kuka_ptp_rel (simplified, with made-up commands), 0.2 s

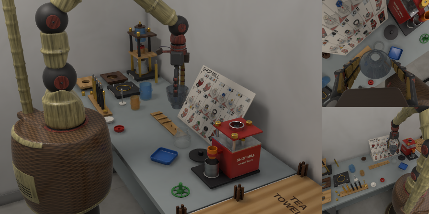R joints 27 0 31 100 1 49 30, 469 -220 265, 0 1 -100, -84 -54 0, 98. Torso joints 260. Camera -686 -1222 907, 65 62 -43, 69 -73 -2

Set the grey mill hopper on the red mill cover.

PTP_REL {A1 4.56, A2 1.90, A3 -1.44, A4 -3.09, A5 0.22, A6 2.48, A7 -11.13}
GRIP(88.4)
